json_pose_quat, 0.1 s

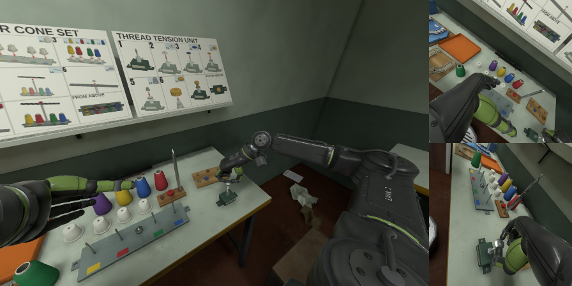R 413 -337 886, -3 8 -100, 65 76 4, 8, tips 18 30 107, 18 62 109, 6 43 69, -10 41 61, -21 40 55. L 377 6 1105, 33 -74 -58, -72 -60 36, 96, tips 15 12 123, 21 -106 124, 4 -106 125, -13 -107 122, -28 -104 102. Base. Camera 96 -53 1322, 71 -49 -50, -57 -82 0
{"right": {"position": [0.413, -0.337, 0.886], "rotation": [0.029, -0.346, -0.937, -0.034], "gripper": 0.008, "thumb": [0.018, 0.030, 0.107], "index": [0.018, 0.062, 0.109], "middle": [0.006, 0.043, 0.069], "ring": [-0.010, 0.041, 0.061], "little": [-0.021, 0.040, 0.055]}, "left": {"position": [0.377, 0.006, 1.105], "rotation": [0.329, 0.836, -0.304, 0.317], "gripper": 0.096, "thumb": [0.015, 0.012, 0.123], "index": [0.021, -0.106, 0.124], "middle": [0.004, -0.106, 0.125], "ring": [-0.013, -0.107, 0.122], "little": [-0.028, -0.104, 0.102]}, "base": [0.000, 0.000, 0.000]}

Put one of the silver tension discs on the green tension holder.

{"right": {"position": [0.416, -0.339, 0.875], "gripper": 0.005, "thumb": [0.017, 0.032, 0.105], "index": [0.018, 0.059, 0.107], "ring": [-0.010, 0.040, 0.061]}}
